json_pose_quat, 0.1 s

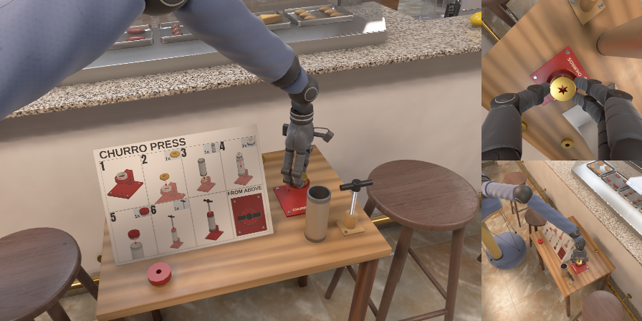R 405 -1092 101, 0 0 -100, -68 73 0, 38, tips 0 -31 177, 15 31 178, -15 29 177. Base. Camera -351 -673 758, 78 -25 -57, -34 -94 -5
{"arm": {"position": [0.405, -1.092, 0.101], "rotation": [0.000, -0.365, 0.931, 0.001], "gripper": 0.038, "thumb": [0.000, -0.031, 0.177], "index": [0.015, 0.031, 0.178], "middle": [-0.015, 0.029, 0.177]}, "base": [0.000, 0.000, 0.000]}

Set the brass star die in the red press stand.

{"arm": {"rotation": [0.001, -0.365, 0.931, 0.006], "gripper": 0.024, "thumb": [0.000, -0.032, 0.177], "index": [0.015, 0.030, 0.178], "middle": [-0.015, 0.028, 0.177]}}
